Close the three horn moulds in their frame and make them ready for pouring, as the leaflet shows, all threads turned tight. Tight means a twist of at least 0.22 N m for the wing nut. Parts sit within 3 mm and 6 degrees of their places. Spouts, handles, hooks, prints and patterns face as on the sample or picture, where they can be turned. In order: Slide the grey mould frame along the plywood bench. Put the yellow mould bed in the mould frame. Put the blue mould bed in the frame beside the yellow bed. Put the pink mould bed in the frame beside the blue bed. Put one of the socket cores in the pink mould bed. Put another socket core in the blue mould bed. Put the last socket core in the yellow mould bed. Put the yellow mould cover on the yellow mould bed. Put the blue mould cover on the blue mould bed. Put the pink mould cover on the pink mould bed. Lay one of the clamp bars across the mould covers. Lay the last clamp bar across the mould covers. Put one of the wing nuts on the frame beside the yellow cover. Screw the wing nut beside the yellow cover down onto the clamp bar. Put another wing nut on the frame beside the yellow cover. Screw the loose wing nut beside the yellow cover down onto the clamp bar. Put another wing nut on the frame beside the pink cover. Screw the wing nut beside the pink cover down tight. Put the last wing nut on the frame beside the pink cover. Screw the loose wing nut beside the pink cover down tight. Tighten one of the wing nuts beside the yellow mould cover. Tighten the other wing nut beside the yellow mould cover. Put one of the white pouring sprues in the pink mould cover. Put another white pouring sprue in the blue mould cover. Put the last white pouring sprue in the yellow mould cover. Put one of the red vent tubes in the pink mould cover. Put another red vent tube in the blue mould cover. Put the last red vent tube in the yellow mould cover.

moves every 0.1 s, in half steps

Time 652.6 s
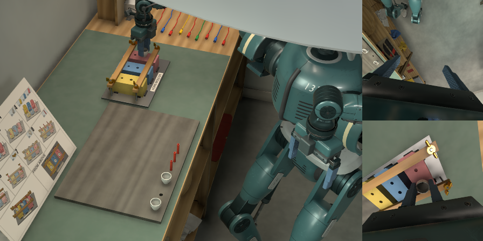C541 R476812705500600500550500587031e549737704 L588748492500600500557500418110e663699483

R499508502
hold
hold
R498502499500500500510
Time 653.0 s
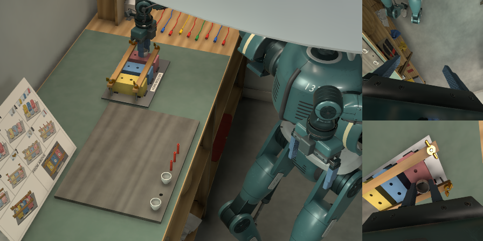C541 R476813706500600500550500587031e549737704 L588748491500600500557500418110e663699483

R498502499500500500509
hold
hold
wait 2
R500494500
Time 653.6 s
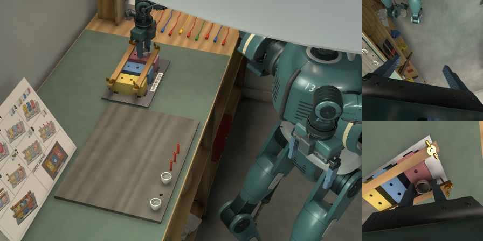C541 R476813706500600500550500587040e549737704 L588748492500600500557500418110e663699483

R500488500
R502476501
R503466492500500500504
R504464457e509498503
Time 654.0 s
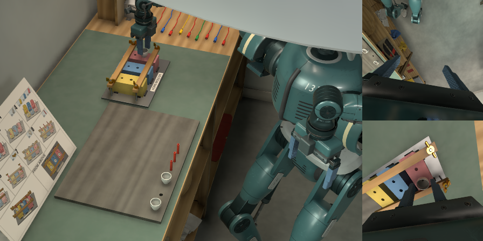C541 R476808705500600500550500587041e550736705 L588748492500600500557500418110e663699483

R507470416e506500502
R510484389498498499500e498500499
R512500382e487502496
R514506378e473508491
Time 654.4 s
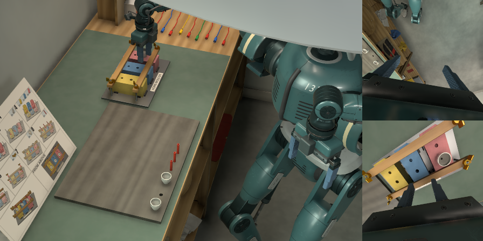C541 R478804683500600500549500587044e550736705 L588748491500600500557500418110e663699483

R514506378501498498500e464516488
R512506377e456524485
R512506375498498499500e449530481
R514506378
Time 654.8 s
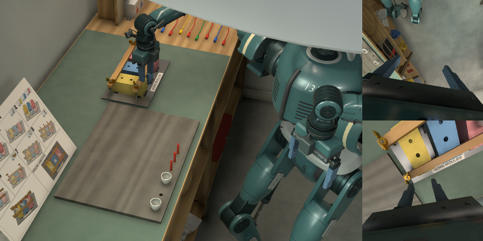C541 R481805656500600501548499588044e540741701 L588748492500600500557500418110e663699483

R514506378498498499500
R512506377
R511506379500498500500
R512506377500498500500
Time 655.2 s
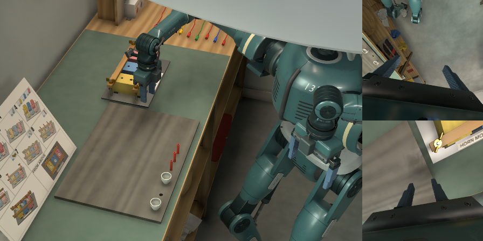C541 R484807629500600501547499588044e525751692 L588748492500600500557500418110e663699483

R514506376500498500500
R514506378500498500500e434546414
R512506377498496499500e439538406
R512506377e446534397
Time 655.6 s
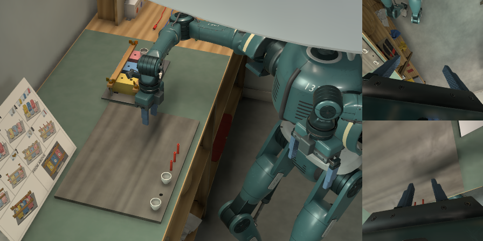C541 R487808602500600500545500589044e510762673 L588748492500600500557500418110e663699483

R513506380500498500500
R514506378
R514506378500498500500
R514506378
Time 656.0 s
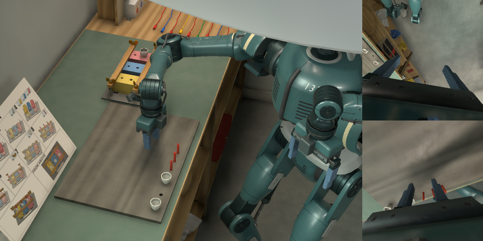C541 R489809575501600501544499590044e501768647 L588748492500600500557500418110e663699483

R514506378497498501500
R513506380497498501500
R513506380
R512508377499498502500
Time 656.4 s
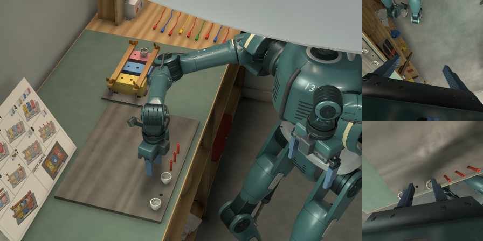C541 R492810548501600501543499590044e501769621 L588748492500600500557500418110e663699483

R511512386
R508520408497498501500
R506528439498498499500
R501526471
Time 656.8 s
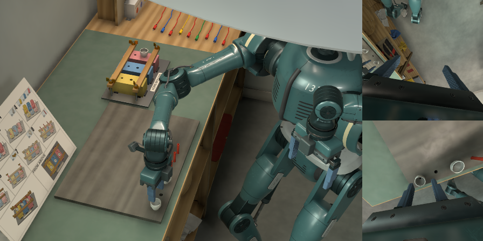C541 R495814528501600501542499591044e507768601 L588748491500600500557500418110e663699483

R499518491
R498510499
hold
hold
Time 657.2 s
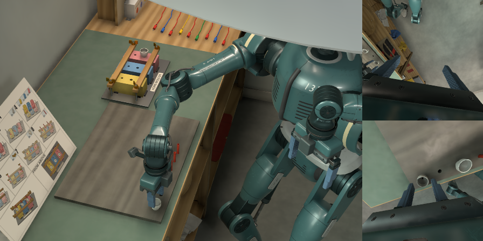C541 R494817526501600500542499591044e507768600 L588748492500600500557500418110e663699483

hold
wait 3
R500506500
R500516500499500502500
R500526500
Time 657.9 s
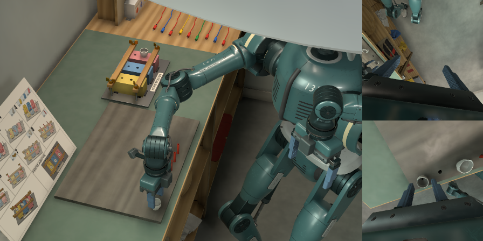C541 R495818526500600500542500591044e508769600 L588748492500600500557500418110e663699483

R499530502
R499524502
R500514500
hold
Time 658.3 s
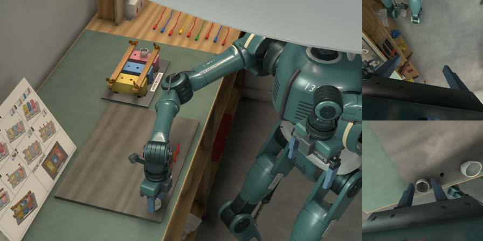C541 R494824527500600500542500591044e508772601 L588748492500600500557500418110e663699483

hold
R500500500500500500482
hold
hold
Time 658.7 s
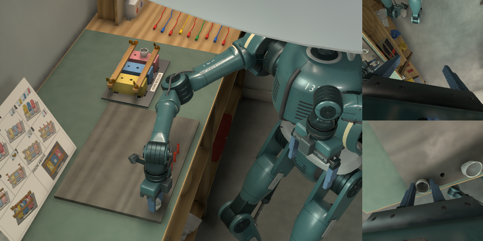C541 R494824527500600500542500591031e508772601 L588748492500600500557500418110e663699483

hold
hold
hold
R500494500
R500488500
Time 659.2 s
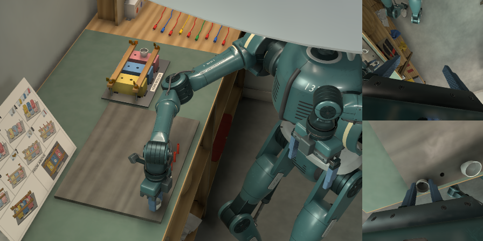C541 R494823526500600500542500591030e508771601 L588748492500600500557500418110e663699483

R500478500
R500464500
R497436508
R497414522
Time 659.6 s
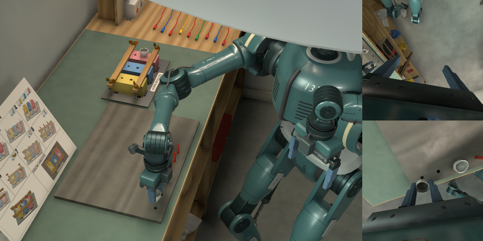C541 R494812528500600500542500591030e507768601 L588748491500600500557500418110e663699483

R492420554
R485438588501502498500e466472583
R483466608e466476607
R483488619501502498500
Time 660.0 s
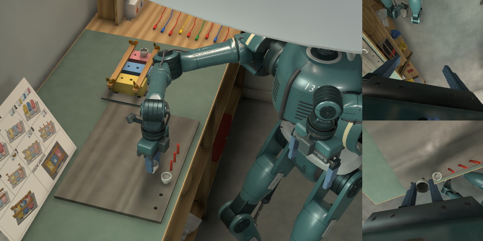C541 R491800547500600499543501591030e500761618 L588748492500600500557500418110e663699483

R484498623
R484500623503502499500
R482500623
R482500623501502498500
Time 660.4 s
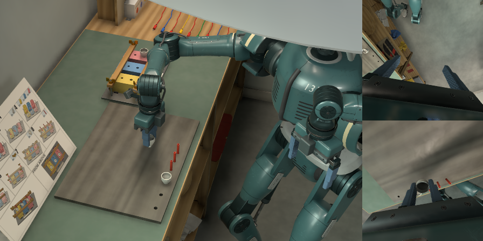C541 R487800574500600500544500590030e499761644 L588748492500600500557500418110e663699483

R482500623
R483498621500502500500
R483498621502502501500
R483498621503502499500
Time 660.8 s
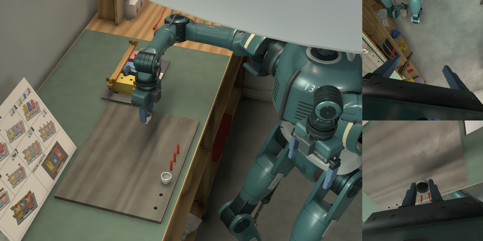C541 R484800601500600500545500589030e507759668 L588748492500600500557500418110e663699483

R483500621501504498500
R481498620
R482498623
R483498621502502501500
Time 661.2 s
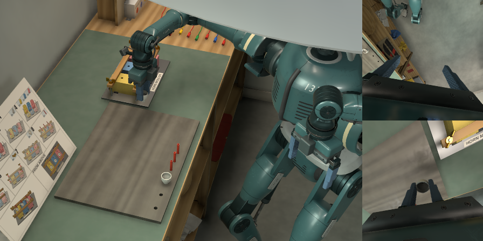C541 R480799628500600500547500588030e521753688 L588748492500600500557500418110e663699483

R481498620
R481498620500502500500
R483498621500502500500
R483498621502502501500
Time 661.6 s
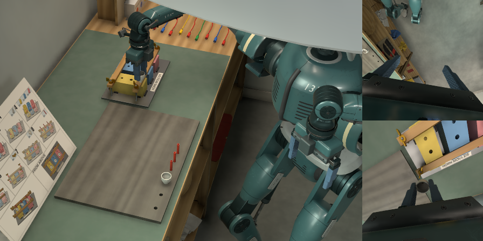C541 R476799655500600500548500588030e535745699 L588748492500600500557500418110e663699483

R483498621502502501500
R483500621
R484506617500502500500
R484516609
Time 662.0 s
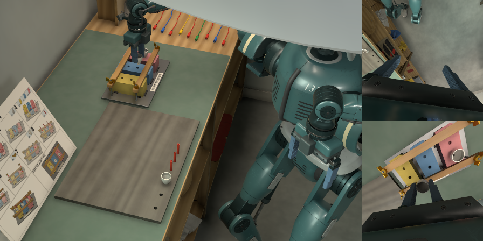C541 R472800681501600499549500587030e543740703 L588748492500600500557500418110e663699483

R490532568e505504504
R495542526
R497534503
R501520498502500501500
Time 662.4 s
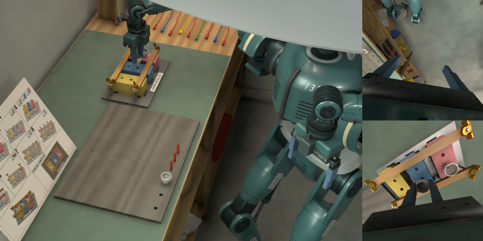C541 R471807687501600500549500587030e544740703 L588748491500600500557500418110e663699483

R501508498
hold
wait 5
R501504498
R501508498
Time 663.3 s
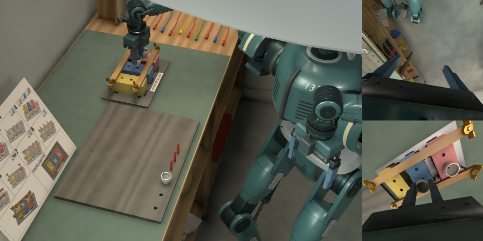C541 R471808687500600500549500587030e544740703 L588748492500600500557500418110e663699483

R501510498
R500508500
hold
R500502500
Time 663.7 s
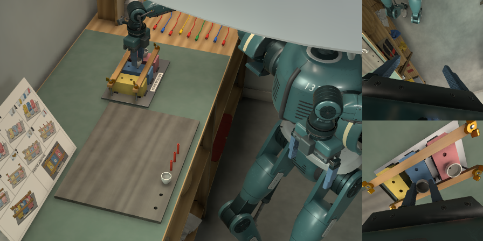C541 R471810687500600500549500587030e543741703 L588748492500600500557500418110e663699483

R500502500
hold
R500502500
R500502500
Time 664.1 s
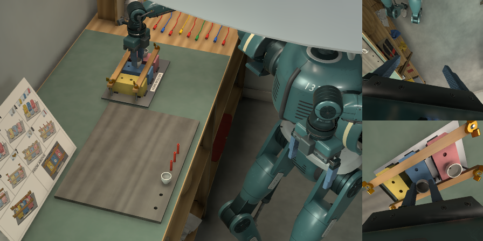C541 R471810687500600500549500587030e543741703 L588748492500600500557500418110e663699483

R500504500
R500506500
R500506500
hold
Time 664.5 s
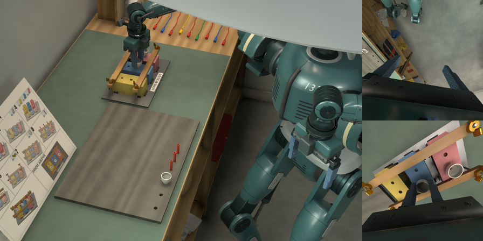C541 R471811687500600500549500587030e543741703 L588748492500600500557500418110e663699483

hold
hold
R500506500
R500510500
R500508500
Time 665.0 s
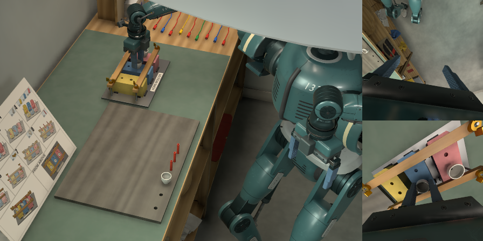C541 R471812687500600500549500587030e543741703 L588748492500600500557500418110e663699483

hold
hold
R500502500500500500510
hold
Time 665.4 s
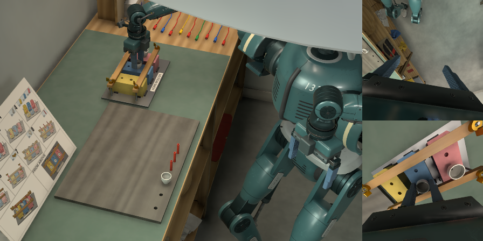C541 R471813687500600500549500587036e543741703 L588748492500600500557500418110e663699483

hold
hold
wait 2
R500494500
R500488500
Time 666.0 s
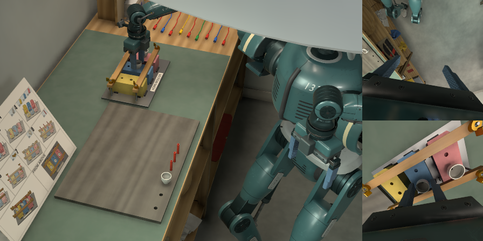C541 R471812687500600500549500587040e543741703 L588748492500600500557500418110e663699483

R500476500
R502464494500500500503
R510464459
R517470417
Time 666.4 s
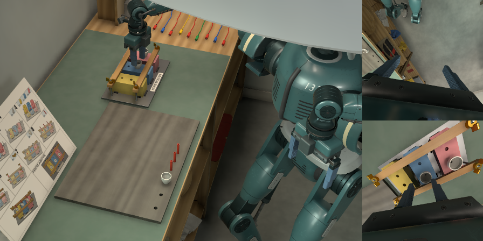C541 R473805680500600500550500587043e544740703 L588748492500600500557500418110e663699483

R524484392500498500500
R526498384
R528504381498498499500e465522484
R528506379e458530480
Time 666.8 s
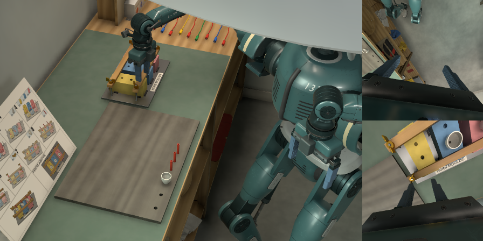C541 R479804655500600500548500588043e539742701 L588748492500600500557500418110e663699483

R528506381498498499500
R528504381500496500500
R528504381
R526506380499498497500
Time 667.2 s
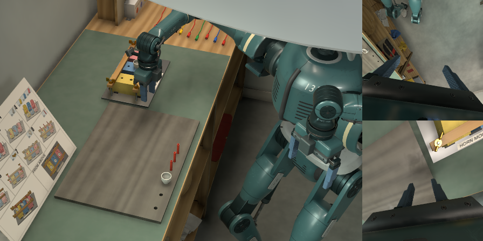C541 R485805628500600501546500589043e527749693 L588748492500600500557500418110e663699483

R528506381499498497500
R528504381500498500500
R528504379500496500500
R528506381e442528409
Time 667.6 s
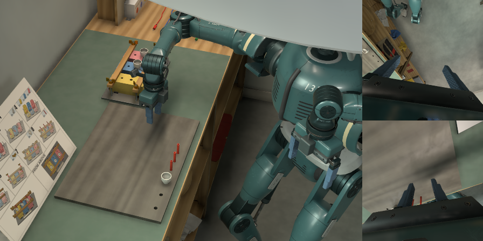C541 R491806602500600501544499590043e512759676 L588748492500600500557500418110e663699483

R527506382498498499500e449524401
R528504381e457526395
R528506381500498500500
R528506381499496502500
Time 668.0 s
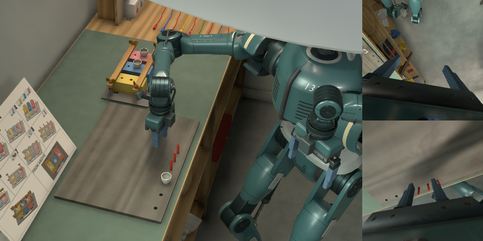C541 R496807575500600501543499590043e502764652 L588748492500600500557500418110e663699483

R527512382
R526518391500498500500
R519532418
R513542449
